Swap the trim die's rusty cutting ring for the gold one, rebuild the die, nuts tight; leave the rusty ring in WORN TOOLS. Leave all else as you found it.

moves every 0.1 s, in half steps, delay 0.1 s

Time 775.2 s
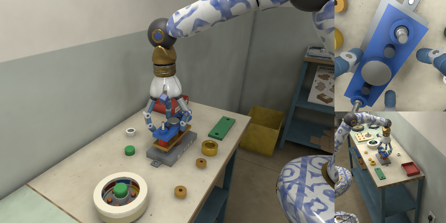C528 R504589393506600496415507553076t500453647i540523647m461523647e574500374

Ri489494500m510494500
Ri489494500m511494500
Ri489494500m511494500
Ri489494500m511494500
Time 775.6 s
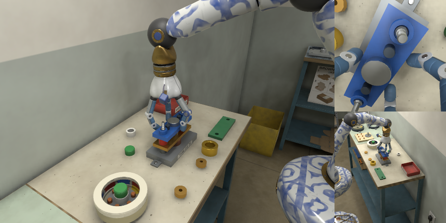C528 R504589393506600496415507553059t500451647i527516647m472516647e574500374

Rt500507499i494496497m505497498
Rt500523495i480488487m520488488
Rt500537488i468480474m532480474
Rt500542484i467477470m534477470
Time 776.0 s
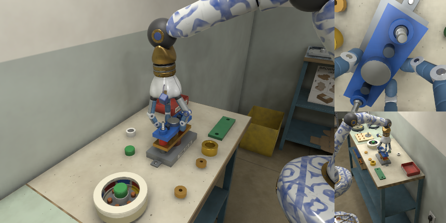C528 R504590393506600496415507553043t500453646i516512644m483512645e574500374

Rt500543483i479478480m521478480
Rt500545481i481477481m520477481
Rt500543483i481476481m519476481
hold
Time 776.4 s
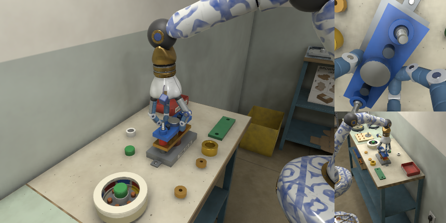C528 R504590393506600496416508553031t500454646i505511640m494511640e574500374

hold
Ri482475480m518475480
hold
R500496500i484474481m517475481
R500494500
Ri485474482m516474482
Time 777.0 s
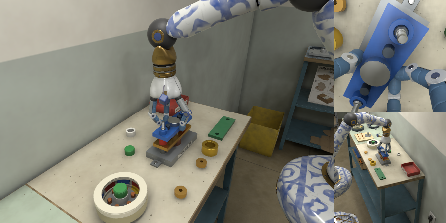C528 R504590393506600496415507553031t500454646i505510641m494511641e574500374

hold
Rt500544482i486473482m514474482
hold
R500494500499500497500i487473483m513473483
R500492500495500494500
R500484500495500494500i488472484m512473483
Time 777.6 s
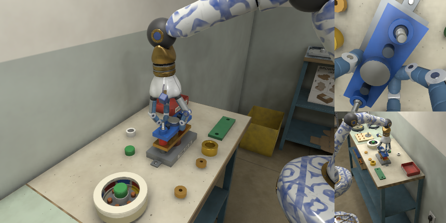C528 R504589393507600495416508553031t500454646i506510641m494510641e574500374

R502472501
R502456501i489472484m511472484
R500438500
R500438500i490472484m510472484
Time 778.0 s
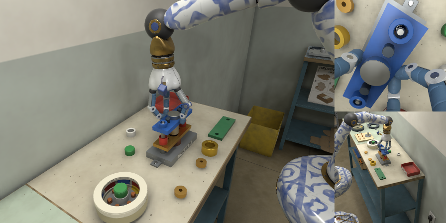C528 R504583393509599494416511553031t500453646i506510641m494510641e574500374

R503450499
R502470501
R500486500
hold
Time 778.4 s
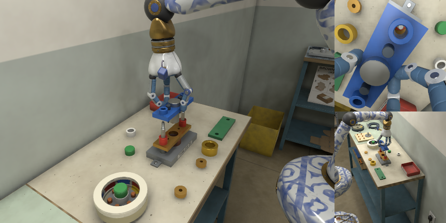C528 R504574393509599494416510553031t500453646i506510641m494510641e576498373

hold
Rt500544481i491472485m509472485
hold
hold
R503498499
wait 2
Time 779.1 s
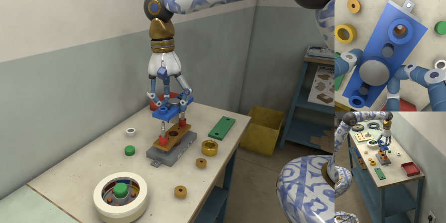C528 R504574393509599494416511553031t500453646i506509641m493509641e575498373

hold
R515496492
R529496482
R544494468
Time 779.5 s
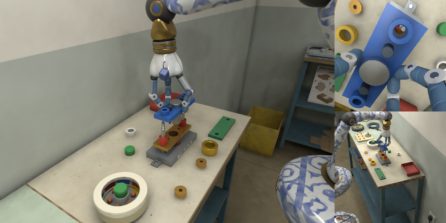C528 R506575392509599494416510553031t500453646i506509641m493509641e576497373

R549496457
R541498444
R524498432
R508502416501498498500
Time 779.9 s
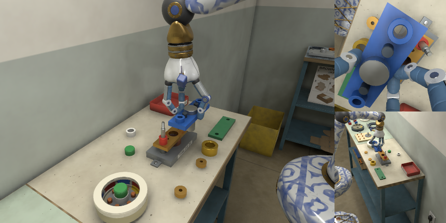C528 R515575382508599494416510553031t500452646i506509641m493509641e585491368

R500504408
R497516417
R496530434498500499500
R498546460
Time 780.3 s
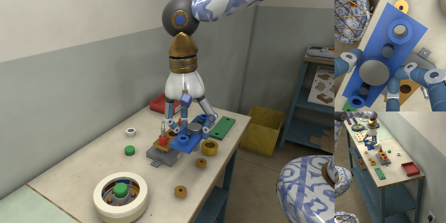C528 R515578364509599495415510552031t500452646i506509641m493509641e587489362

R501558477
R501560492
R499556497
R500544500
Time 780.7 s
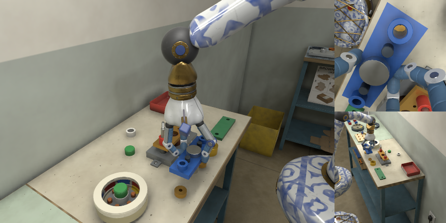C528 R515591359509599495415510552031t500452646i506509641m493509641e583492361

R499532502
R502528501
R502528501
R500528500i492473486m509473486
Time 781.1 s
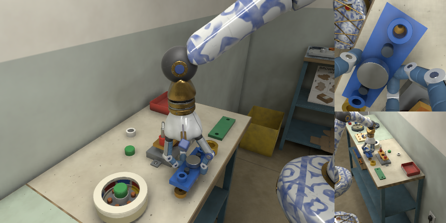C528 R515599359509599495415510552030t500452646i506509641m493509641e579494362

R500524500e491508510
R502514501499500502500
hold
R500500500
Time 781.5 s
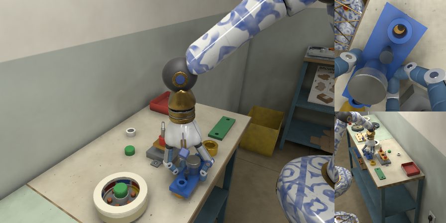C528 R515604359508600494415510552030t500452646i506509641m493509642e577495363

hold
hold
hold
Rt500538487i492478489m508479489
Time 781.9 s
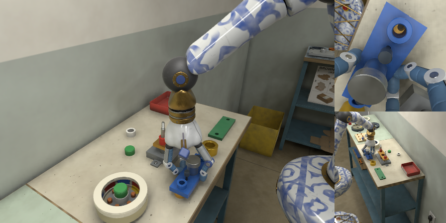C528 R515604359508600494415510552030t500452646i506508641m493509641e577495363

Rt500515498i497491497m503491497
Rt500499500i501500500m499500500
Rt500499500i501500500m499500500
Rt500499500i502501500m498501500
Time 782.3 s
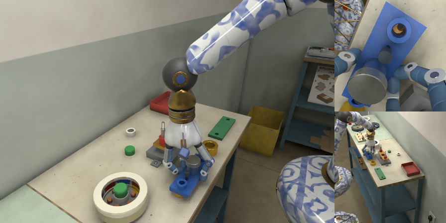C528 R515604359508600494415510552034t500449646i507509642m493510642e577495363

Rt500499500i502501500
Rt500497500i507503501m493503501
R500500500t500490500i523509503m477509503
Rt500486501i533514504m465515504
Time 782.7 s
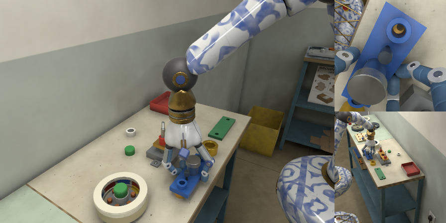C528 R515604359508600494415510552042t500446646i511512642m488512642e577495363

Rt500488500i531514503m469514503
R500498500t500495500m481509501
R503482499t500501500
R504462499t500503500
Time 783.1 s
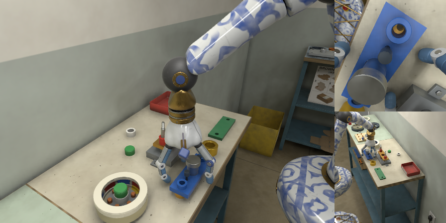C528 R515604359508599494415510552097t500434646i544526646m455526646e577495363

R504438499502500501500t500504500
R501418503t500504500
R500408515t500505500
R499410531500500500500t500505500
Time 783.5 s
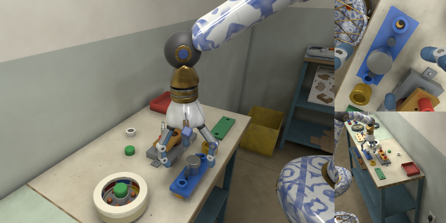C528 R515589360508600495415509552096t500438646i546527646m454527646e583491362

R491424549t500505500
R483442566502500501500t500504500
R475468580t500504500
R467486592
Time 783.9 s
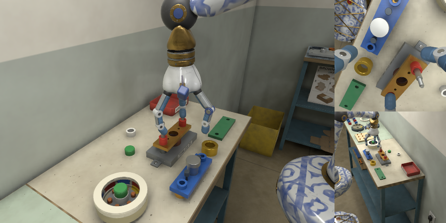C528 R513574371507600496415508552092t500444646i546527646m454527646e587490364

R465498592
R468502582502500501500
R476514562
R485530539
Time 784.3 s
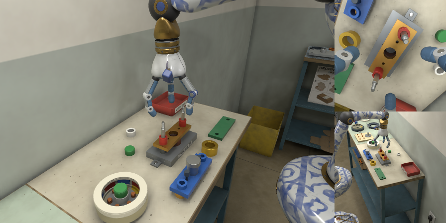C528 R505574390507600496415508552091t500446646i546527646m454527646e579495371

R492552518
R498570506
R500576500
R500572500
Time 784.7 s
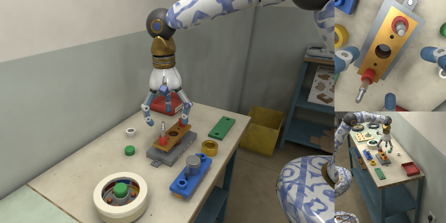C528 R504586393507600496415508552091t500446646i546527646m454527646e575499374

R500556500
R500540500
R500520500
hold
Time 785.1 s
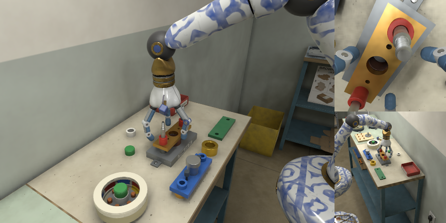C528 R504597393507600496415508552091t500446646i546527646m454527646e572502375

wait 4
R500498500
hold
hold
Rt500502500i498498500m502499500
Rt500507500i493495500m507496500
Rt500512500i489493500m511494500
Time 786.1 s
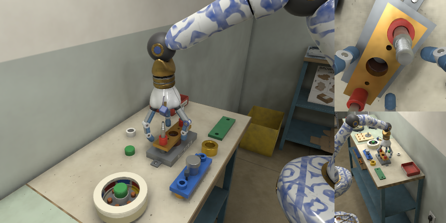C528 R504597393507600496415507552090t500447646i546527646m454527646e572502375

Rt500512500i489494500m511494500
R500500500t500498500i490494500m510494500
Ri490494500m510494500
Ri490494500m510494500
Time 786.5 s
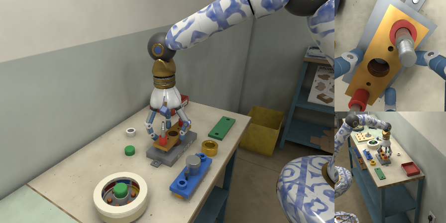C528 R504597393507600496415508552068t500453647i534519646m466520646e572502375

Ri490494500m510494500
Ri490494500m510494500
Rt500503500i497498499m504498499
Rt500518497i485491492m515491492
